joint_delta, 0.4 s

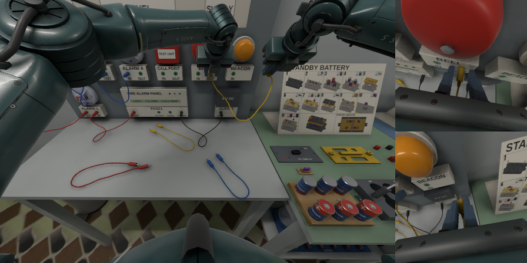R joints 117 49 -93 99 -105 75 53, 587 -233 277, 71 0 -70, -1 -100 0, 12. L joints 117 -5 -109 53 -95 66 63, 663 -52 249, 71 0 -71, 0 -100 -1, 28. Torso joints 255. Base. Head 0 40. Camera 114 0 413, 77 0 -64, 0 -100 0

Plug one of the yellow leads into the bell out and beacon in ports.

R500500500500500500500488 L515509504525501508512499 B500500500
